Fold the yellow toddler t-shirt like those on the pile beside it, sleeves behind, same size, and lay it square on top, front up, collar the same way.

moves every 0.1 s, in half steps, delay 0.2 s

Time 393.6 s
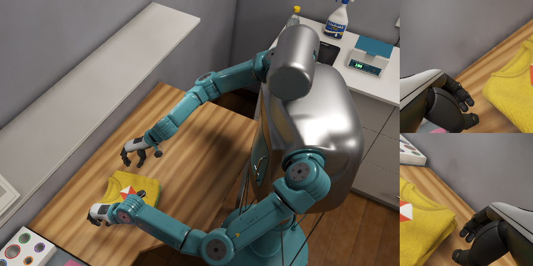C550 R451807462490598482402493520024t515527624i521566625m504567625e523763526 L432805401490599504596511473014t515468624i521439625m504439625e525757360

hold
hold
hold
R498502498500502500500 L502498504500494498500t500498500i500501500m500501500
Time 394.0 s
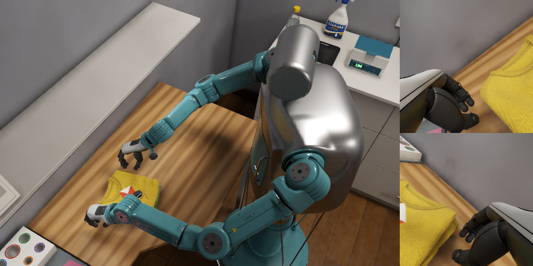C550 R448810462490598481403495524024t515527624i521566625m504567625e523764524 L430809402490599503596510475014t515468624i521439625m504439625e524758364

R496502498500506500500 L504496506498490496500t501493499i500504499m500502499
R496502496500506500500 L504494508498488496500t500498500i500501500m500501500
R496502494500506500500 L506494508498486496500i500501500m500501500
R494502494500506500500 L506496512500486494500
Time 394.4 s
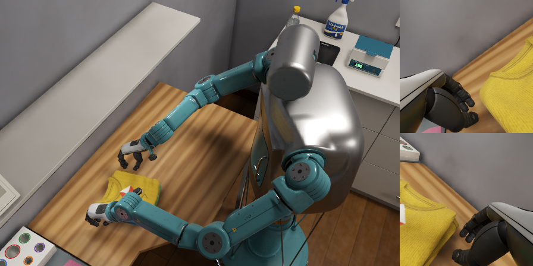C550 R448811462490598481404495526024t515527624i521566625m504567625e523764523 L431808402492600502598509480008t515464624i521441625m504440625e523758364

R494500494502506500500 L506496514500486494500
R496500494 L504496514t500501500
R498500492500502500500 L504498514
R498500492 L504500516
